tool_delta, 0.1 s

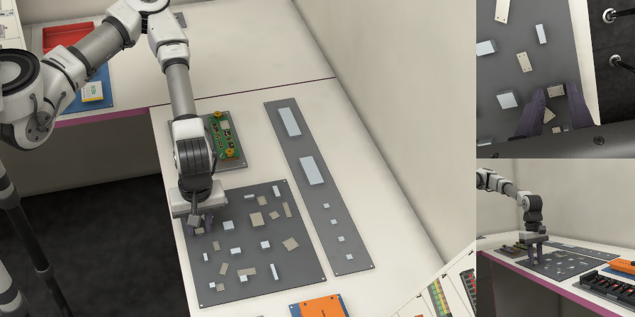R -90 993 733, 0 100 0, -97 0 -24, 28. Base. Camera 1018, 0 73 69, 100 0 0

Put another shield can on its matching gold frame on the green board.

R500500503500500500500
